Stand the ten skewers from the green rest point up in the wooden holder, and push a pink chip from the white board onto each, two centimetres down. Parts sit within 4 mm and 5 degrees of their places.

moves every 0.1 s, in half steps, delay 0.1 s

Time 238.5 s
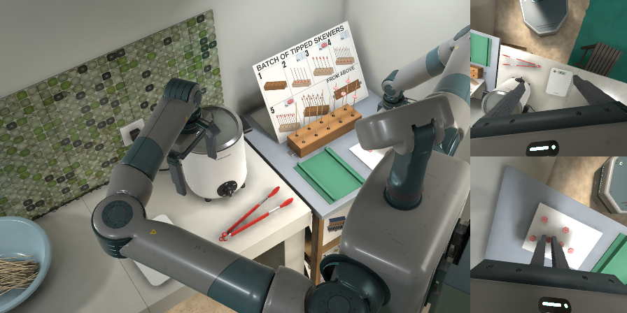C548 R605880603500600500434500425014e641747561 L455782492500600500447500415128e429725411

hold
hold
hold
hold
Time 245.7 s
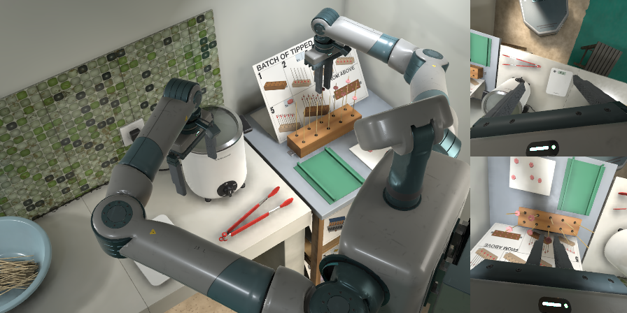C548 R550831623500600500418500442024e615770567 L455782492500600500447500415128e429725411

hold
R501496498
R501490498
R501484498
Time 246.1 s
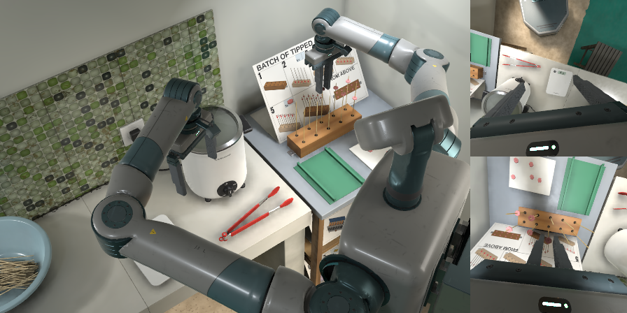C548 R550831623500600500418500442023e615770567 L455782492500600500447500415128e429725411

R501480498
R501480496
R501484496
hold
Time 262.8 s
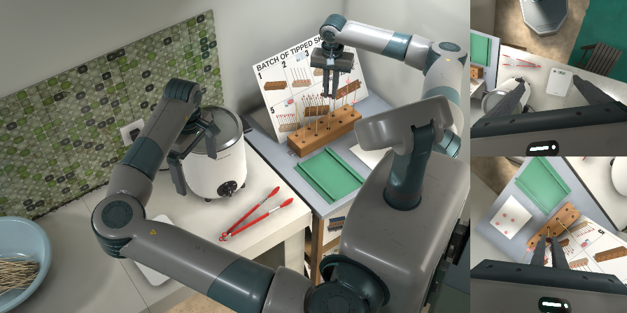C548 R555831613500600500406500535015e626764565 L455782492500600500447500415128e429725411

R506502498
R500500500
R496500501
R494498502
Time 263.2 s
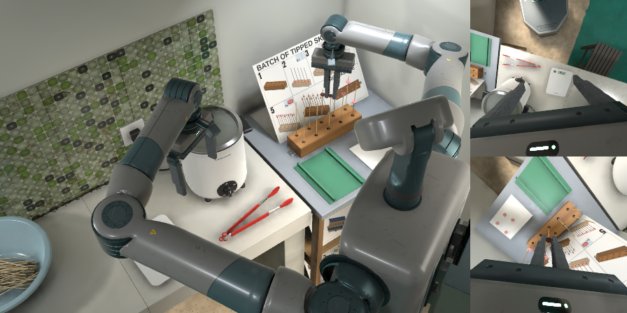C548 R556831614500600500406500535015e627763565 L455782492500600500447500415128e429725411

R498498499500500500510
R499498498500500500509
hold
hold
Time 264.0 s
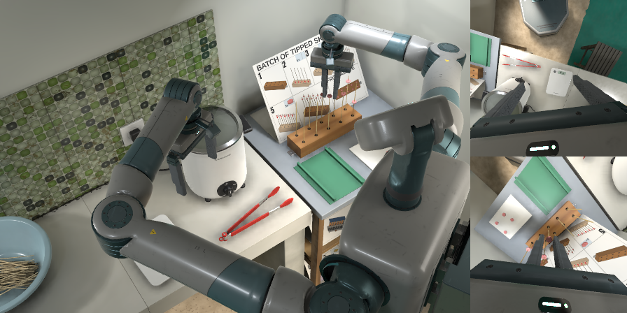C548 R555831614500600500406500535024e625764566 L455782492500600500447500415128e429725411

R501480496
R501486496
hold
R501496498
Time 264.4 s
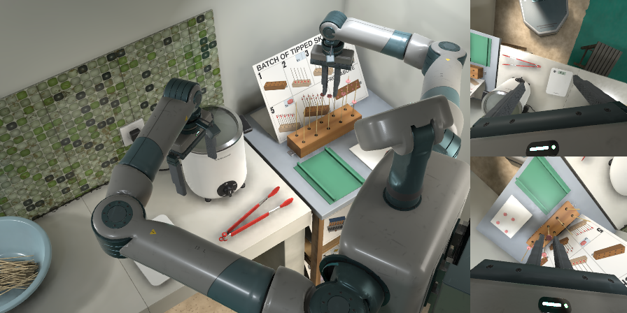C548 R555828614500600500406500535024e626763566 L455782492500600500447500415128e429725411

hold
hold
hold
hold
hold
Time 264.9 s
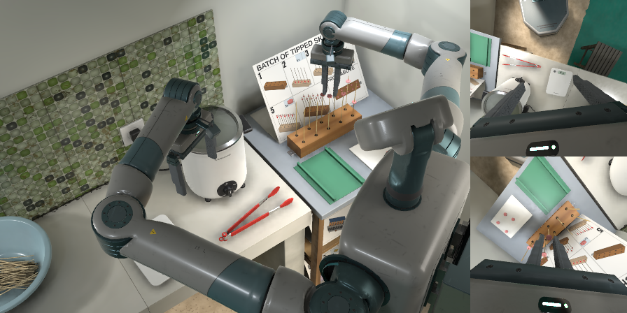C548 R555828614500600500406500535024e625763566 L455782492500600500447500415128e429725411

R501498496501500502487
hold
hold
hold
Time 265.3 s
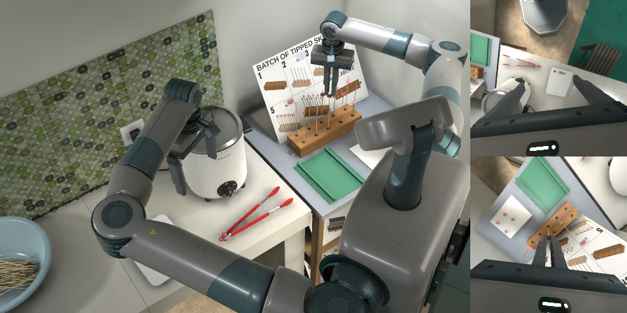C548 R555828614500600500406500535011e626763566 L455782492500600500447500415128e429725411

R501496498
R499500496
R498504494
R498512494
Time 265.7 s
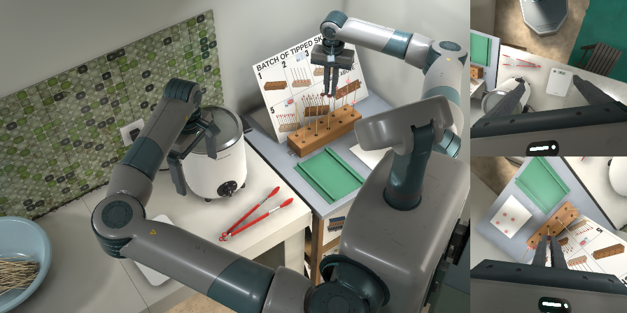C548 R555829614500600500406500535011e626763566 L455782492500600500447500415128e429725411

R501518496
R501520498
R501518498
R503522495
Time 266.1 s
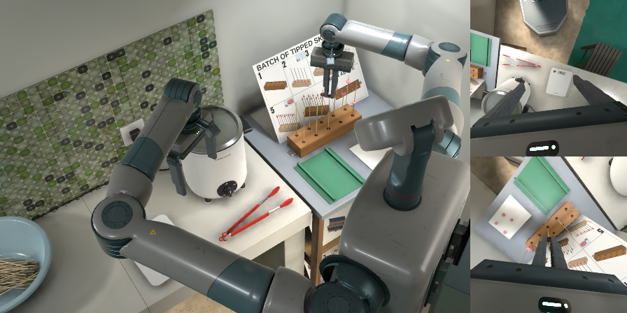C548 R555831614499600500406499535011e626764565 L455782492500600500447500415128e429725411

R503526497
R503530497499500498500
R503532497
R505532495
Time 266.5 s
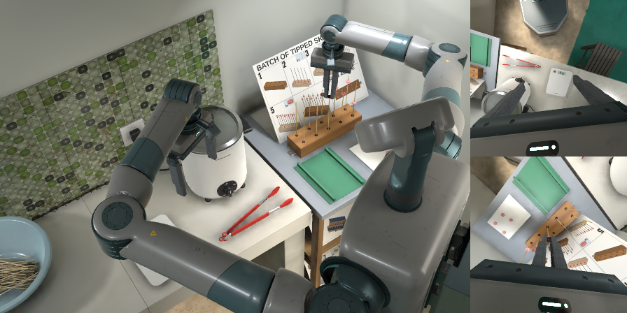C548 R555831614499600501406499535011e626764565 L455782492500600500447500415128e429725412

R505530495
hold
hold
hold
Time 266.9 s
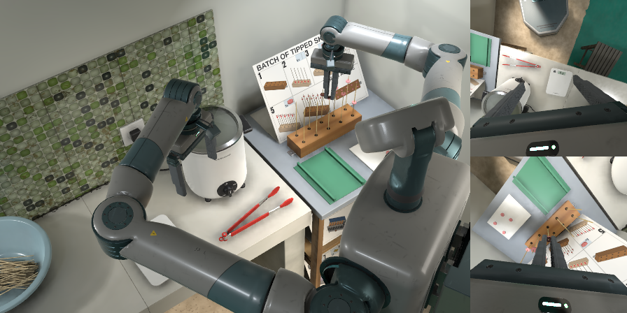C548 R555832614499600501406499535011e626765565 L455782492500600500447500415128e429725412

R503524495
hold
hold
R503526495
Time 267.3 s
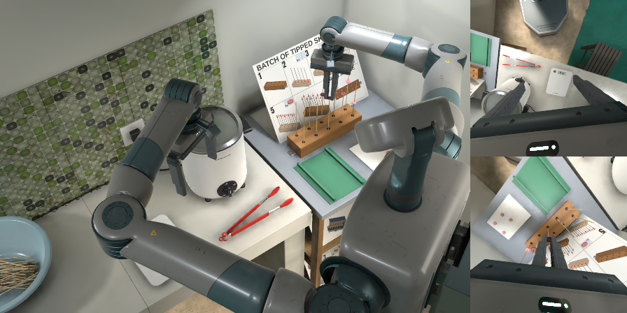C548 R555833614499600501406499535011e626765565 L455782492500600500447500415128e429725412

R503526495
R503526495
hold
hold
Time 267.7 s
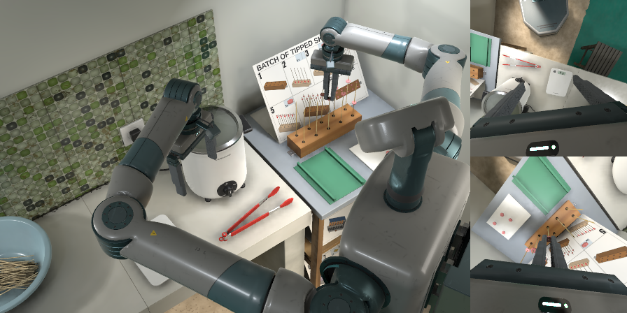C548 R555833614499600501406499535011e626765565 L455782492500600500447500415128e429725412

hold
hold
hold
hold
R503522495
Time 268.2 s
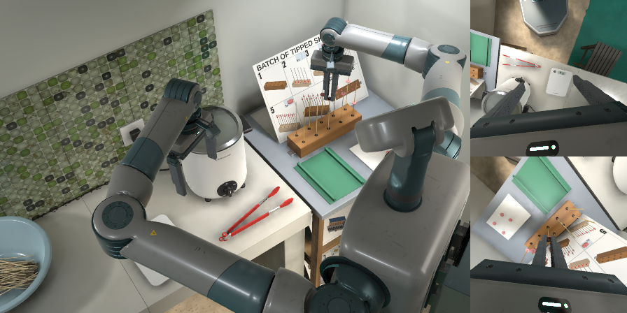C548 R555834614500600501406499535011e625765565 L455782492500600500447500415128e429725412

R503522495
R503524495
R503526495
hold
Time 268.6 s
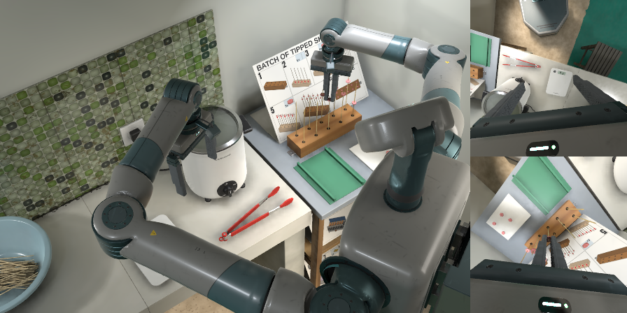C548 R555834614499600501406499535011e626765565 L455782492500600500447500415128e429725412

hold
hold
hold
hold
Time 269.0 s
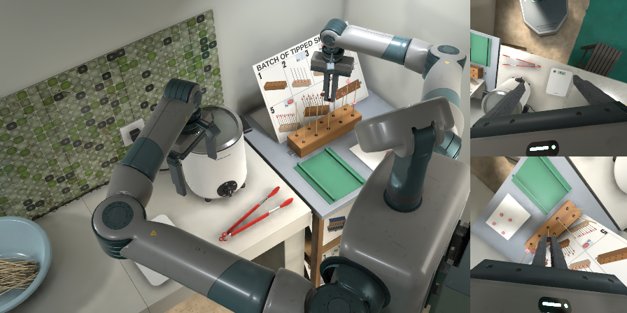C548 R555835614499600501406499535011e626766565 L455782492500600500447500415128e429725412

hold
hold
R501462496
R503414495
R511408495500492500500
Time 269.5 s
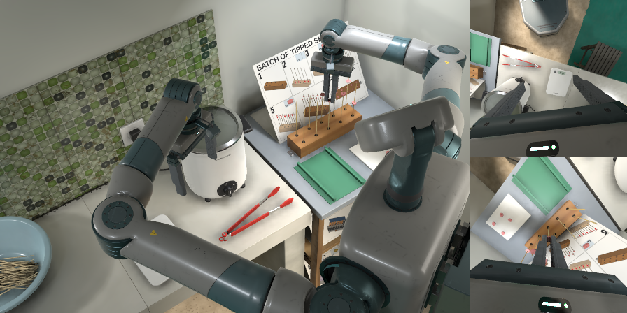C548 R555835614500600500406500535011e625766565 L455782492500600500447500415128e429725412

R525444487501484502500
R546492477501468502500
R563518472501454502500
R578542468501440502500
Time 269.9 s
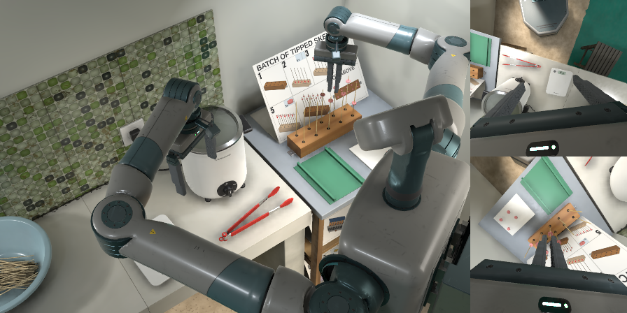C548 R559824613499600500404499527011e631757565 L455782492500600500447500415128e429725411

R586562466501430502513
R586582466501424502500
R582596465500422500500
R576606469500422500500
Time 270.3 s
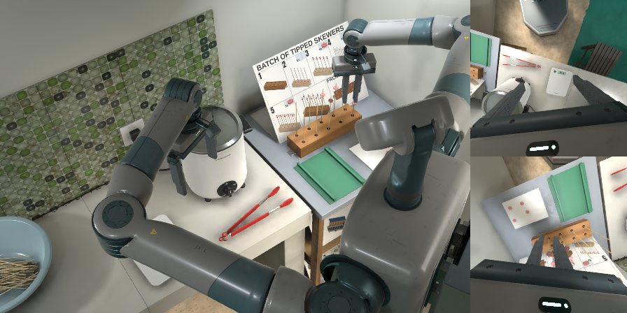C548 R573834608498600501401499487024e640738562 L455782492500600500447500415128e429725411

R574612469499424498500
R575614471500424500500
R573612470502426499500
R567602471502432499500
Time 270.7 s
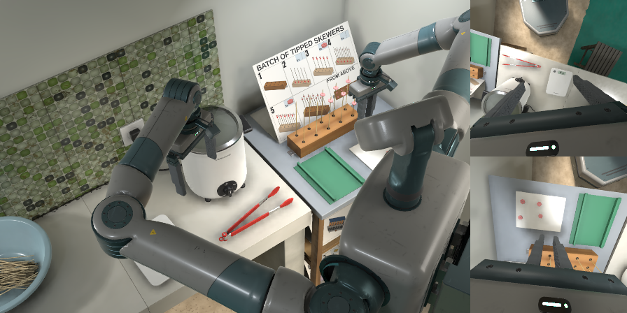C548 R585854603499600499417499444024e641735561 L455782492500600500447500415128e429725411

R557586474501440498500
R543564482501456498500
R530544488502470499500
R517522493500484500500
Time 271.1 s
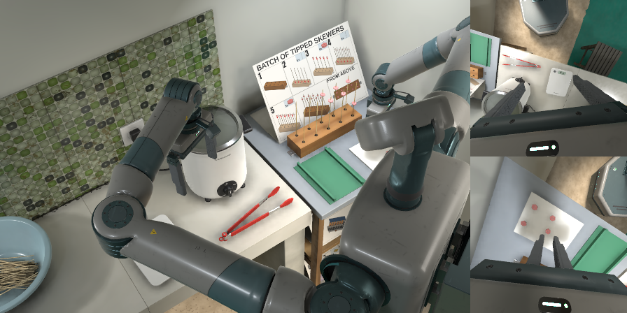C548 R596870599500600500444499417024e641740561 L455782492500600500447500415128e429725411

hold
R503500495
hold
R501498496502500499500
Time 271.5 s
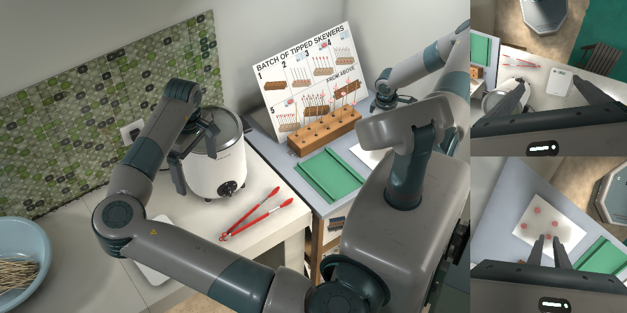C548 R598873598500600499450499414024e641742561 L455782492500600500447500415128e429725411

hold
hold
hold
hold
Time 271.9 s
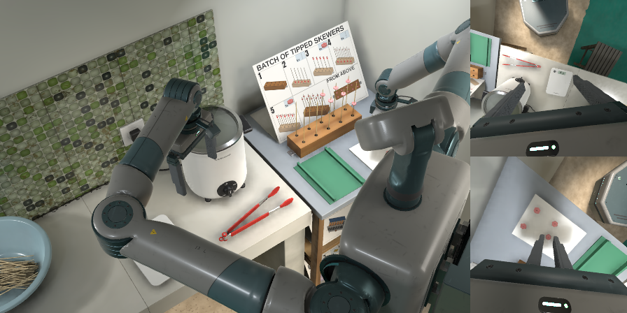C548 R598874598500600500450500414024e641742561 L455782492500600500447500415128e429725411

hold
hold
hold
R499504498500502500500
